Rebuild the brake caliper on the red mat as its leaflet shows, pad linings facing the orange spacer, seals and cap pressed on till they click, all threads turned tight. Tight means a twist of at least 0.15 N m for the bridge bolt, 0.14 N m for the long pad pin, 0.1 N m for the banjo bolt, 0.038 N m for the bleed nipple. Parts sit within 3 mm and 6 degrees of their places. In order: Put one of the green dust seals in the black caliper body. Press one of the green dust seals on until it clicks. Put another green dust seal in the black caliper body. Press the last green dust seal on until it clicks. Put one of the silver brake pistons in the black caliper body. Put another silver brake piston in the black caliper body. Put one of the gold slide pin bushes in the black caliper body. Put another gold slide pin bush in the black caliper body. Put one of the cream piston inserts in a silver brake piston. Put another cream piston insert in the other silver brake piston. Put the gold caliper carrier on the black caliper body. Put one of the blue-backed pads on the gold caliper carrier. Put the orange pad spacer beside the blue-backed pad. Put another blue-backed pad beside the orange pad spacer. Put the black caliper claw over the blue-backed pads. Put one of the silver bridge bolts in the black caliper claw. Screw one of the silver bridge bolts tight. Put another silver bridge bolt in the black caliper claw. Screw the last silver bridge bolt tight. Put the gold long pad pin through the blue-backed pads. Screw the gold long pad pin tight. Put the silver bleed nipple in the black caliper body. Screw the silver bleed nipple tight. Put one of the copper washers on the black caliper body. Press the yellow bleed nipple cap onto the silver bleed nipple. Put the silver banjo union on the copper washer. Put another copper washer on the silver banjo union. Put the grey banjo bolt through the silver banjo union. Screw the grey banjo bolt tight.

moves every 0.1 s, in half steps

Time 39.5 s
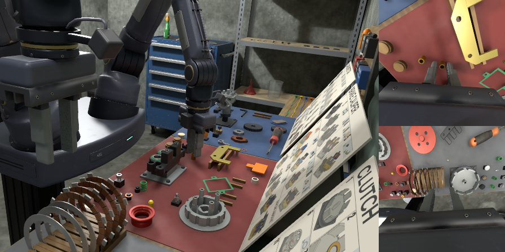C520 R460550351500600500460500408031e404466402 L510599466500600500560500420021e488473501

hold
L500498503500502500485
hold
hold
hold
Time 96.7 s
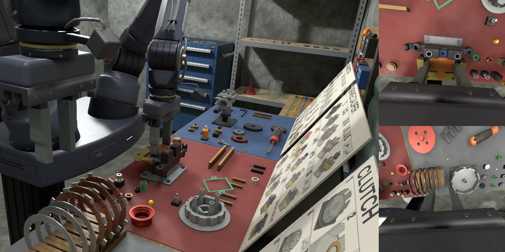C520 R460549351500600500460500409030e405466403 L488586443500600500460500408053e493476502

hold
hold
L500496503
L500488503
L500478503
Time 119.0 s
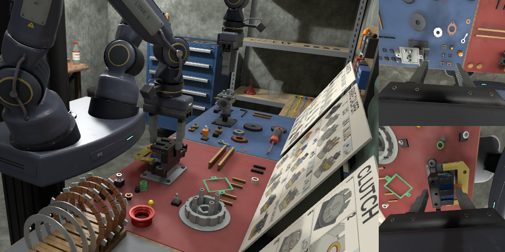C520 R491583441500600500408500540061e441468418 L535549523500600500460500408060e466466551

hold
R498488501
R498474501
R497466500
R497468500
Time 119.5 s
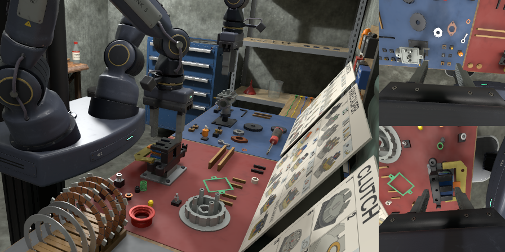C520 R491577441500600500408500540057e438467417 L535549523500600500460500408060e466466551

R500480500
R499492498
R497498500
hold
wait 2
R478502486500464500465
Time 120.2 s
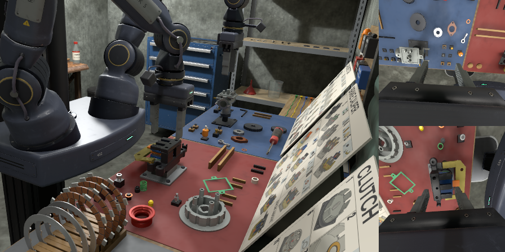C520 R491576441500600500408500540057e436466417 L535549523500600500460500408060e466466551

R457506469500428500500
R443506457500406500500
R439506455500396500500
R438508453500390500500
R439512455500392500500
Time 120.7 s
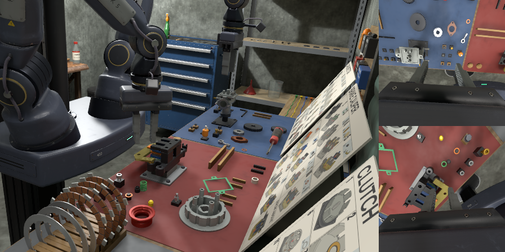C520 R479577432500600500406500467027e425466407 L535549523500600500460500408060e466466551

R439528455498392501500
R444546458498402501500
R462554473500434500500
R480552489500470500500
R493532497
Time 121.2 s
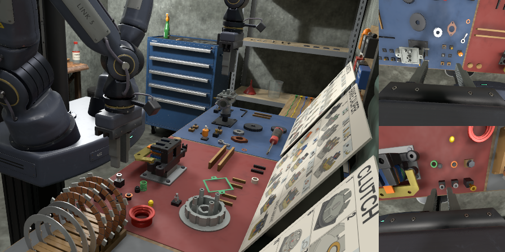C520 R466589422500600500459500409022e424467402 L535549523500600500460500408060e466466551

R498510501500498500500
hold
hold
R497510500
R497522500
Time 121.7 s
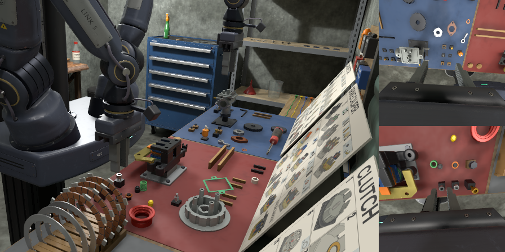C520 R466591422500600500460500408022e427468402 L535549523500600500460500408060e466466551

R497526500
R498522501
R498514501
hold
hold
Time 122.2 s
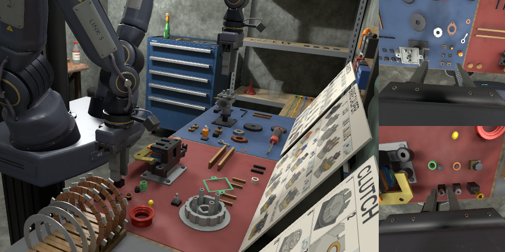C520 R466596422500600500460500408022e433470402 L535549523500600500460500408060e466466551

R497498500499500498485
hold
hold
hold
hold
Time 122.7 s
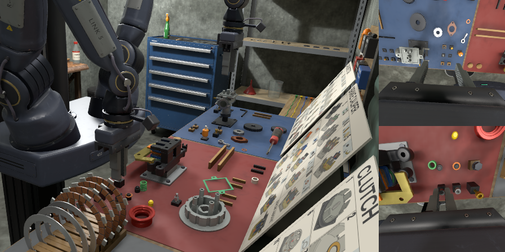C520 R466596422500600500460500408012e433470402 L535549523500600500460500408060e466466551

hold
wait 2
R498472501
R501444502500496500500
R506420505500474500500
R514414512500446503500
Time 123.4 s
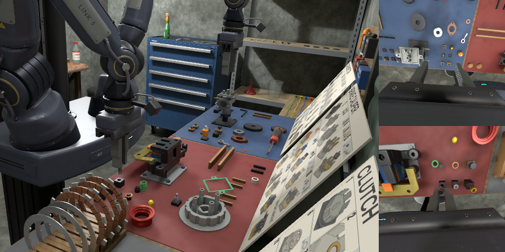C520 R467586423501600500467500405012e421467403 L535549523500600500460500408060e466466551

R523430518500418503500
R528458522501400502500
R532474524500392500500
R530480525500392500500
R529484524500394500500
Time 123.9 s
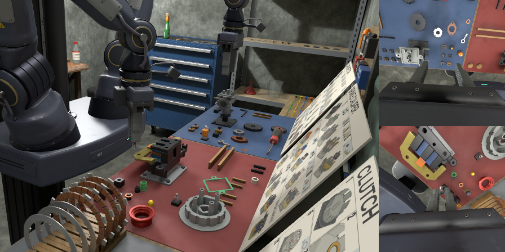C520 R474574429500600500553500415012e419467402 L535549523500600500460500408060e466466551

R529486524500394500500
R528490522500394500500e533516482
R529494524500392500500
R530498523502396499500
R530500523502392499500
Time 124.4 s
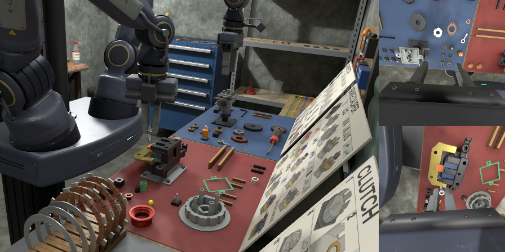C520 R483572435500600500600500499012e429471398 L535549523500600500460500408060e466466551

R529500524500392500500
R529500524499392498500
R530500523499392498500
R530500523500392500500
R529502524500394500500
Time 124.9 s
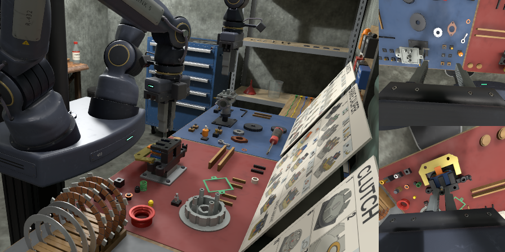C520 R491572441500600499562501578012e441478393 L535549523500600500460500408060e466466551

R529502524500394500500
R525502519502406499500
R520500515502424499500
R510500510500456500500
hold
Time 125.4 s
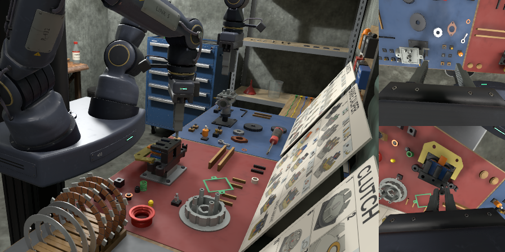C520 R498573446500600500482500598012e451485391 L535549523500600500460500408060e466466551

hold
hold
R497498500500500500500
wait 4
R497502500
R497506500
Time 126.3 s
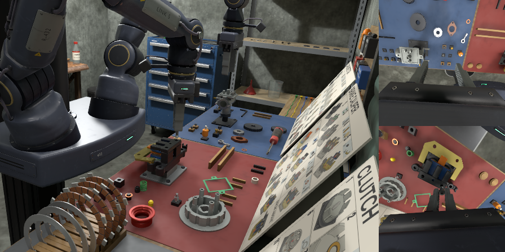C520 R498573446500600500482500598012e451485391 L535549523500600500460500408060e466466551

R497510500
R497510500
R497510500
R499510498
R500510500
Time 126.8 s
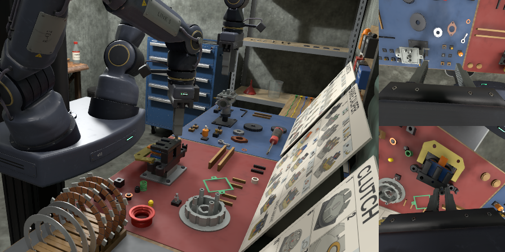C520 R498576446500600500482500598012e452486391 L535549523500600500460500408060e466466551

R498510501
R497510500e507510493
R497510500
R497508500
R497502500500498500500
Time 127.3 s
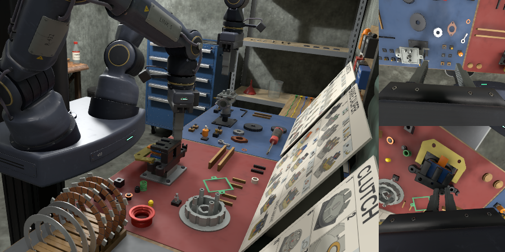C520 R498579446500600500481500598012e454488390 L535549523500600500460500408060e466466551

hold
hold
R497500500500550500500
R497500500502600499500
R497500500500618500500
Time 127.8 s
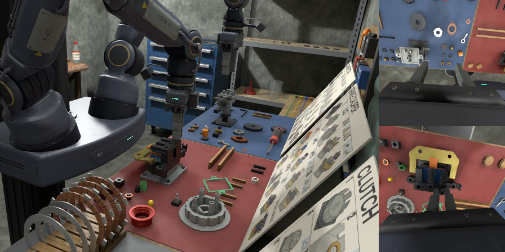C520 R498579446500600500527500596012e453485392 L535549523500600500460500408060e466466551

R497500500500620500500
R497500500500622500500
R497500500500618500500
R497500500500618500500
R497500500500620500500
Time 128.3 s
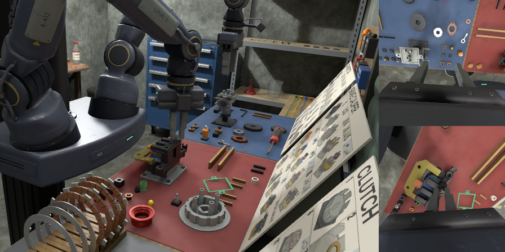C520 R498579446500600500598500517012e449478401 L535549523500600500460500408060e466466551

R498500501500620500500
R498500501500620500500
R498500501500620500500
R498500501500618500500
R498500501500620500500
